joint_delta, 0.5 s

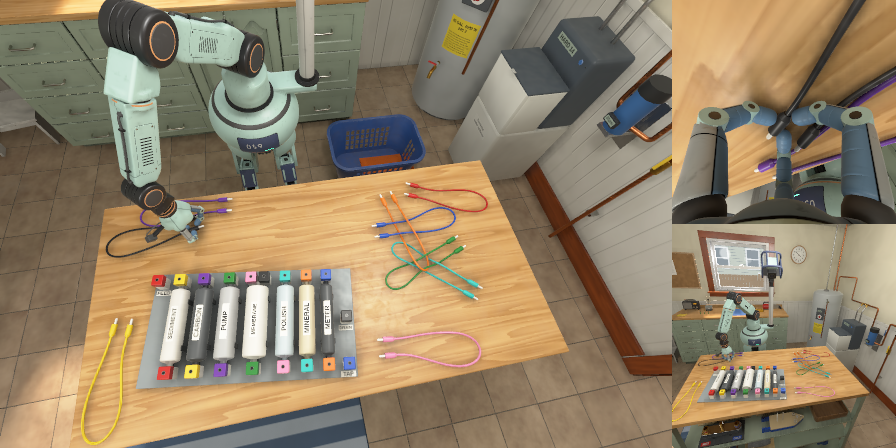R joints 33 41 106 15 35 122, 390 -237 1, -3 13 -99, -98 -21 0, 21, tips 0 -18 133, 16 9 132, -16 9 133. Torso joints 304. Base. Camera 894 81 937, -42 13 -90, 20 98 4

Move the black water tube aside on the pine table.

R500501500500500500479t500509494i488493492m512493492
